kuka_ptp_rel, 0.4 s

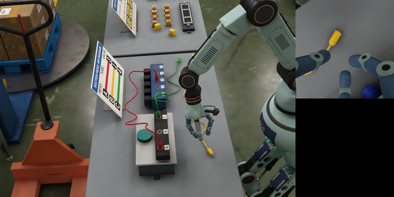R joints 1 18 116 27 47 -34, 392 79 92, -9 33 -94, 97 24 -1, 28, tips 0 -32 147, 13 8 146, -16 10 147. Torso joints 271. Base. Camera 751 1121 1266, -11 -74 -66, -97 21 -7

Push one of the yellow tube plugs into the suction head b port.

PTP_REL {A1 2.84, A2 7.23, A3 0.27, A4 11.65, A5 2.94, A6 -8.13}
GRIP(28.7)
